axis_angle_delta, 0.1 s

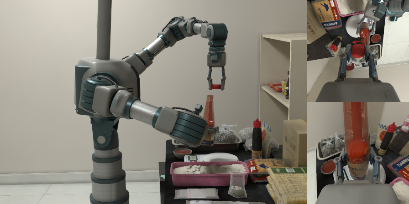R 417 135 167, 42 89 -17, 90 -43 0, 55. L 450 119 351, -1 0 -100, -99 15 1, 35. Base. Camera 406 -1497 627, -13 97 -20, 99 13 -4

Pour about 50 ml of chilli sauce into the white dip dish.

right position: 2.7 -0.5 1.0; rotation: 0.91 -0.41 0.07 7.3; gripper: 4.5
left position: 0.0 0.0 0.0; gripper: 2.5
base: 0.0 0.0 0.0
